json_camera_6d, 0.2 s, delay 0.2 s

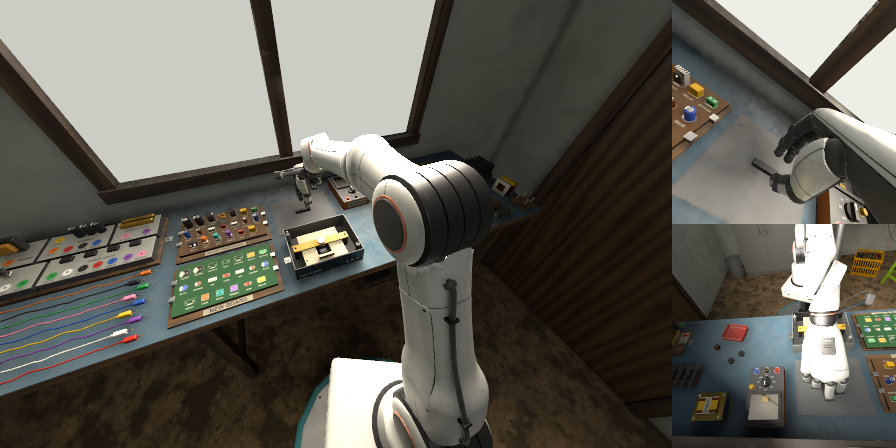R -116 -93 858, -1 70 72, -36 -67 65, 29, tips 21 41 177, 34 92 179, 9 92 178, -14 57 93, -31 56 84. Base. Head 4 45. Camera 606, 0 -70 -71
{"arm": {"position": [-0.116, -0.093, 0.858], "rotation": [-0.933, 0.254, -0.255, -0.360, -0.669, 0.650], "gripper": 0.029, "thumb": [0.021, 0.041, 0.177], "index": [0.034, 0.092, 0.179], "middle": [0.009, 0.092, 0.178], "ring": [-0.014, 0.057, 0.093], "little": [-0.031, 0.056, 0.084]}, "base": [0.000, 0.000, 0.000], "head": [0.076, 0.794]}

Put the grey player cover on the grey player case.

{"arm": {"position": [-0.122, -0.089, 0.861], "rotation": [-0.933, 0.254, -0.254, -0.359, -0.672, 0.647], "gripper": 0.027, "thumb": [0.021, 0.043, 0.177], "index": [0.034, 0.090, 0.179], "middle": [0.009, 0.090, 0.178], "ring": [-0.014, 0.058, 0.093], "little": [-0.030, 0.056, 0.084]}, "base": [0.000, 0.000, 0.000], "head": [0.077, 0.794]}
